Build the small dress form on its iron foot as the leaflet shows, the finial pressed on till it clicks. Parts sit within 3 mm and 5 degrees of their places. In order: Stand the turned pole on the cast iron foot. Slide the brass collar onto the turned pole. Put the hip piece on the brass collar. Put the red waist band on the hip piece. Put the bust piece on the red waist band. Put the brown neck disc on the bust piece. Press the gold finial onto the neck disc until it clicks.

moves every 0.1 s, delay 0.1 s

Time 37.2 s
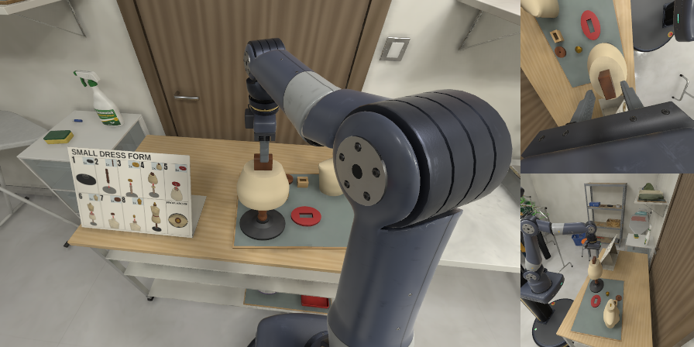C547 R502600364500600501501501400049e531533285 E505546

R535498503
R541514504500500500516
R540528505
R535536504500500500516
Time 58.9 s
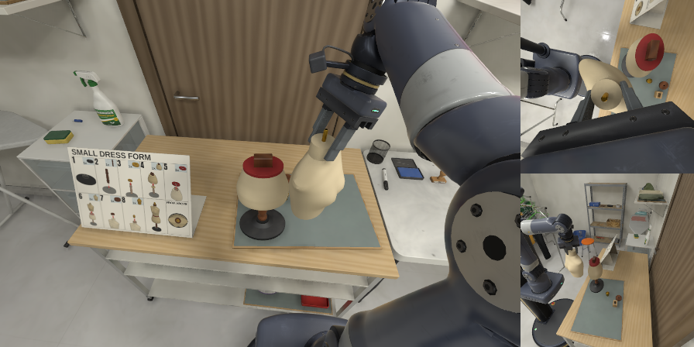C547 R528574338469594487463500593048e542527261 E505546

R484475505501518500500
R483475508500519501500
R484476510500519501500
R484478513500518500500
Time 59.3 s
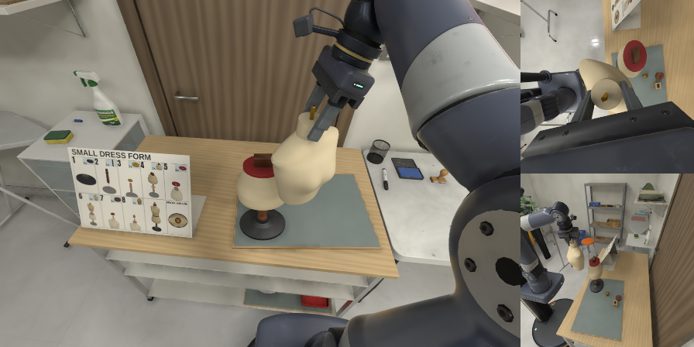C547 R521564341467594497491500600048e541527259 E505546

R483479515500518500500
R483481517500519500500
R483482519501519501500
R483484520501518501500
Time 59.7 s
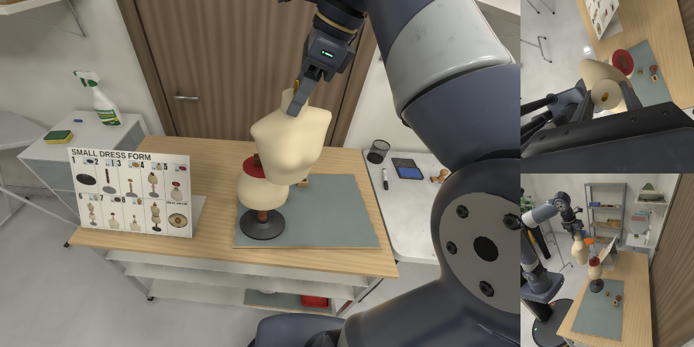C547 R513555348468594506519500598048e541528263 E505546

R484487520500518500500
R485490520500517500500
R486493519501514501500
R485500520501508501500
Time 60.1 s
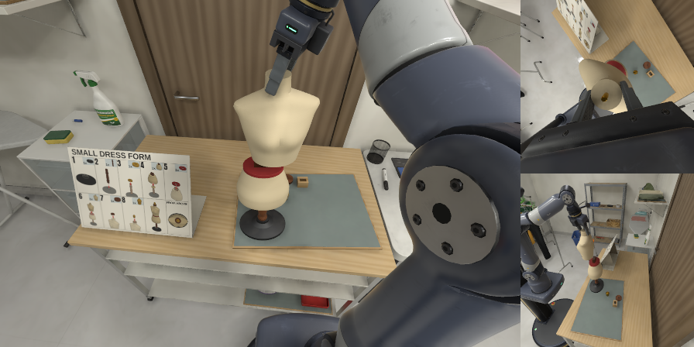C547 R505550357470594515544500590048e539528270 E505546

R485507520500503500500
R489515516
R495517508
R499510501
